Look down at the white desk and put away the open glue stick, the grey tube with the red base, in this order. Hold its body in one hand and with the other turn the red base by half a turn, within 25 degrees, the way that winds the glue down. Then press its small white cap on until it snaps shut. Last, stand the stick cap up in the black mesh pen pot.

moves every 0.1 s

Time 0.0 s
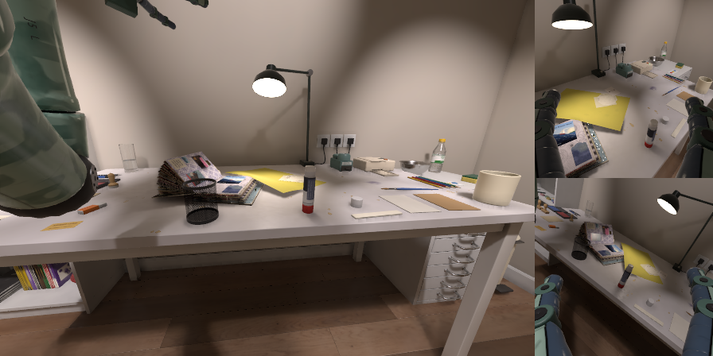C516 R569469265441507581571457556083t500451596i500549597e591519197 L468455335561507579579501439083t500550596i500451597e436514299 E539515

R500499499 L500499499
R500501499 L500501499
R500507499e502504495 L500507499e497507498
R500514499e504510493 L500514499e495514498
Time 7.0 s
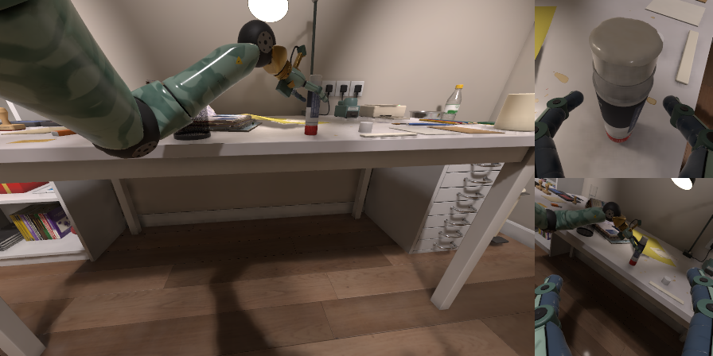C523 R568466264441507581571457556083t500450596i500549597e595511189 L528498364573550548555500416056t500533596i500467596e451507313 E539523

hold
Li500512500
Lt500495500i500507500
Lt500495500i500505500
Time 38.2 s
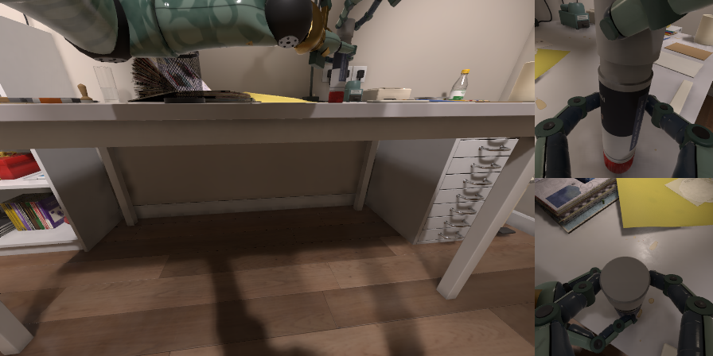C524 R539466358449556566579499562027t500482595i500520596e563471274 L539479358570515570570500429025t500518596i500482596e446475321 E539523

hold
hold
R500498498
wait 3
R499500498
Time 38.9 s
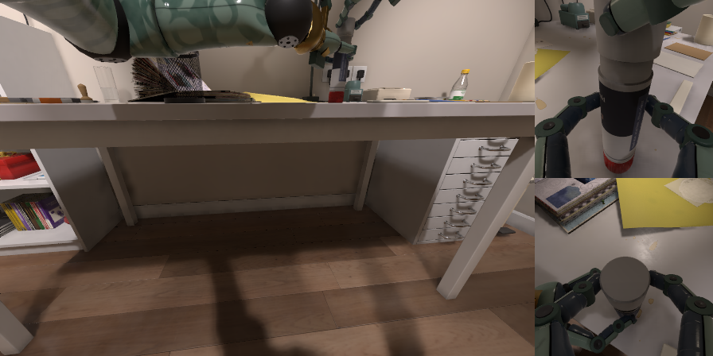C524 R539465358449556566579499562027t500482595i500520596e562471274 L539479358570515570570500429025t500518596i500482596e446475321 E539523

hold
R500500498
hold
hold
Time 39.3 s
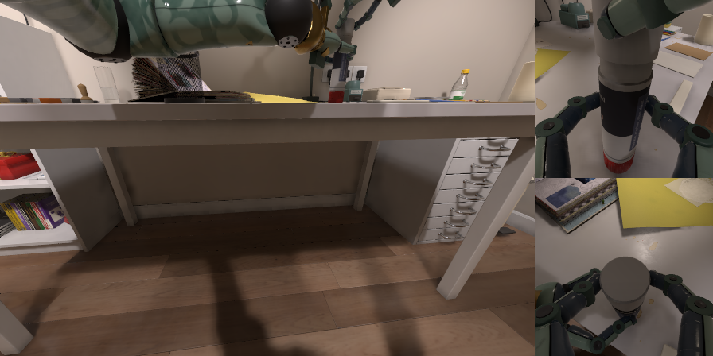C524 R539466358449556566579499562027t500482595i500520596e562471274 L539479358570515570570500429025t500518596i500482596e446475321 E539523

hold
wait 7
R500500497
hold
R500501498
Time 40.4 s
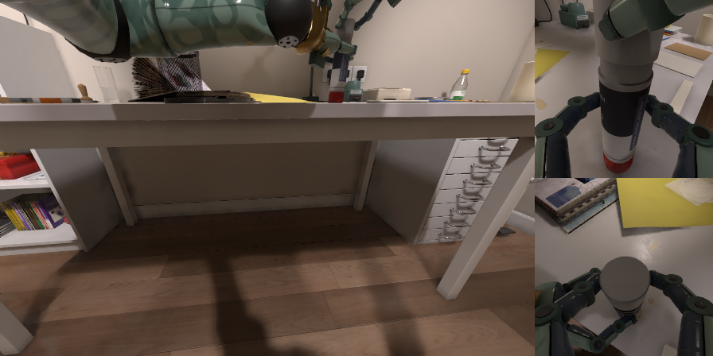C524 R539466358449556566579499562027t500482595i500520596e563471274 L539479358570515570570500429025t500518596i500482596e446475321 E539523

R500502498i500457459
R500503498
R500505499
R500506499
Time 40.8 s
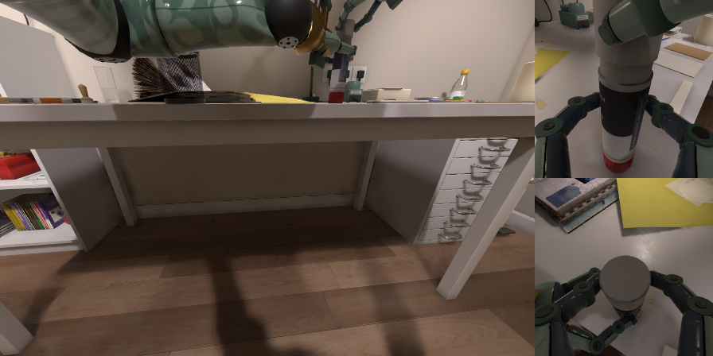C524 R539466358449555566579499562027t500482595i500520596e563472274 L539479358570515570570500429025t500518596i500482596e446475321 E539523

R500506499t500534477i500456457
R500506499t500535474i500456453
hold
Ri500455452
Ri500455453
hold
Lt500485495
hold
R501506500
